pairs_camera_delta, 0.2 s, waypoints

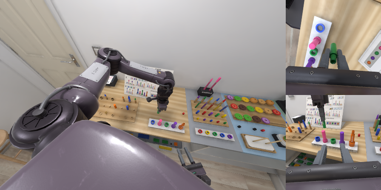R 224 317 542, -17 -63 76, 99 -14 10, 33. L 121 105 702, 0 61 79, -8 -79 61, 18. Base. Head 34 53. Camera 767, 0 -60 -80

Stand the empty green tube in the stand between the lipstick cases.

R: position x=+0 y=+0 z=+0 | L: position x=+36 y=+34 z=-15 rotation rx=+0.0 ry=+0.2 rz=-0.1 grip=-18 | base forward=+0 left=+0 turn_left=+0.0
